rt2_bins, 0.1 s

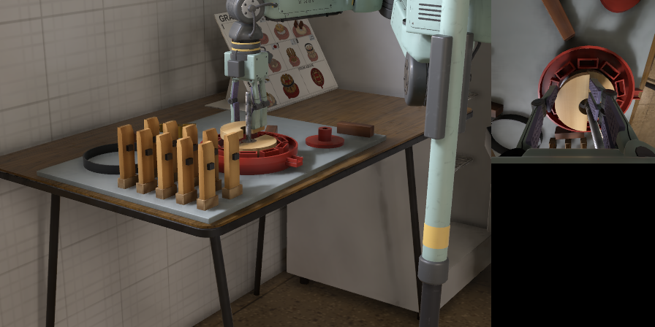R 650 101 99, 0 0 -100, -98 -19 0, 53. Camera -679 1269 554, 72 -63 -30, -66 -75 -1

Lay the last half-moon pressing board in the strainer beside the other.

0 128 128 124 128 128 128 162
